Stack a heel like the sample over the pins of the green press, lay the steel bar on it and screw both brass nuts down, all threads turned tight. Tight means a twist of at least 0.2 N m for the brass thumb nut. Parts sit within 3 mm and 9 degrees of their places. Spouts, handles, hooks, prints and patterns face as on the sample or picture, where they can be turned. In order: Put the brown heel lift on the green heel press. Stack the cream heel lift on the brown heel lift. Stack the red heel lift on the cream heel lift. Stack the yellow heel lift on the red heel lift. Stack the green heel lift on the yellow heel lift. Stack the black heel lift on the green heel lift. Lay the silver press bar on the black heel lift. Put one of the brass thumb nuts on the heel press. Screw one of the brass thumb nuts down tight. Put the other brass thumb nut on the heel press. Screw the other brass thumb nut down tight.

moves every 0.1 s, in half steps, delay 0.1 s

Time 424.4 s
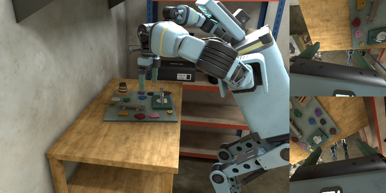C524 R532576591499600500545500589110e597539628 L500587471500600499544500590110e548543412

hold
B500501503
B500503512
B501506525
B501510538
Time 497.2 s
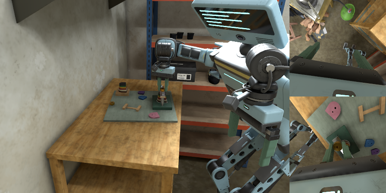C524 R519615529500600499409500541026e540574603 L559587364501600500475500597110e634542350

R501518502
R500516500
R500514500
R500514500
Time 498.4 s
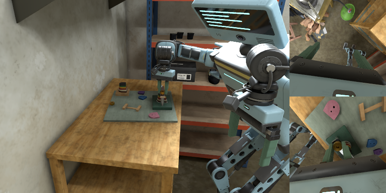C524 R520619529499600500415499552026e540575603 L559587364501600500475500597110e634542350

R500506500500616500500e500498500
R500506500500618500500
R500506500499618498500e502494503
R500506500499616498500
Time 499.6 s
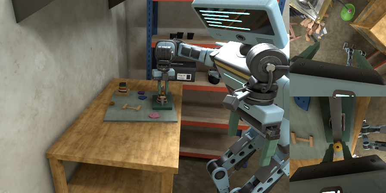C524 R520619529500600500600500504026e541573603 L559587364501600500475501597110e634542350

R500506500500618500500e502496503 Le500500500
R500506500500616500500
R500506500500616500500
R500506500500616500500e501498504
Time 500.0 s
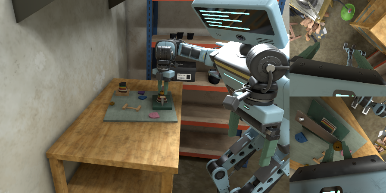C524 R519619529500600500576500435026e541572603 L559587364501600500475500597110e634542350

R500506500500616500500
R500506500500618500500e501496504
R500506500500618500500
R500506500500616500500
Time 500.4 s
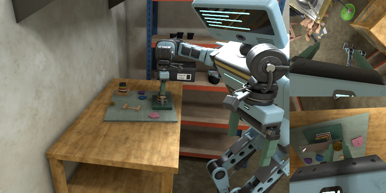C524 R519619529500600499490499400026e541571603 L559587364501600500475500597110e634542350

R500506500500616500500e501494502 Le501500502
R500504500500616500500
R500504500500618500500
R500502500500616500500
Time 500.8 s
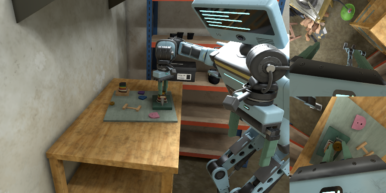C524 R519619529499600500419499442026e541570603 L559588364501600500475500597110e634542350

R500500500500582500500e500492500 Le500500500
R500500500500536500510
hold
hold
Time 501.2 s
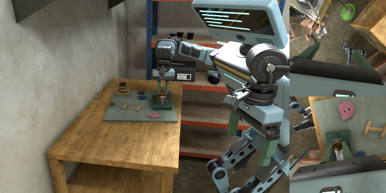C524 R520619529499600500400499496033e541569603 L559587364501600500475500597110e634542351

hold
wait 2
R500500500500454500500
R500500500500406500500
R500500500500386500500
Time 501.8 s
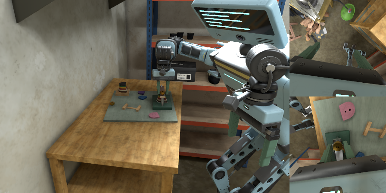C524 R520619529499600500401499484036e541570603 L559587364501600500475500597110e634542350

R500500500500386500500e501500502
R500500500501386502500
R500500500501384502500
R500500500500384500500
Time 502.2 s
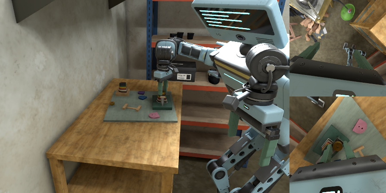C524 R519619529499600499438499422036e541570603 L559587364501600500475500597110e634542350

R500500500500386500500e500504503
R500500500500386500500
R500500500500384500500e497500500
R500500500500384500500
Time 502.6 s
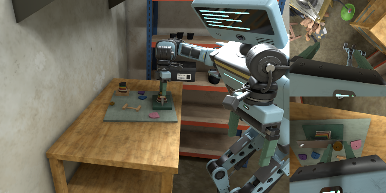C524 R520619529499600500528500404036e541572603 L559587364501600500475500597110e634542350

R500500500500384500500
R500500500500384500500e499502498
R500500500500386500500
R500500500500384500500
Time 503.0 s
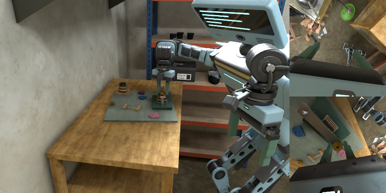C524 R520619529500600500591500459036e541573603 L559587364501600500475500597110e634542350

R500502500500382500500e499500498
R500500500500380500500
R500500500500380500500
R500500500500380500500
